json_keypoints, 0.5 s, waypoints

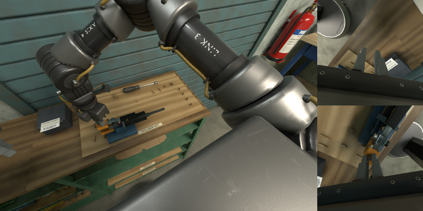R 472 33 132, 0 0 -100, -79 -61 0, 9. L 469 298 195, 0 0 -100, 91 40 0, 20. Base. Head -30 52. Camera 115 -37 594, 53 -31 -79, -50 -87 0
{"right": {"points": [471.6, 33.2, 251.5, 483.1, 42.1, 131.6, 460.2, 24.6, 131.5]}, "left": {"points": [469.6, 298.0, 314.5, 487.3, 305.6, 194.4, 451.0, 289.6, 194.6]}, "base": [0.0, 0.0, 0.000], "head": [-0.523, 0.905]}

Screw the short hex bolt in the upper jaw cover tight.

{"right": {"points": [471.0, 32.9, 251.0, 480.3, 29.2, 131.0, 462.0, 37.3, 131.0]}, "left": {"points": [469.5, 297.5, 314.6, 487.3, 305.2, 194.6, 451.0, 289.2, 194.7]}}
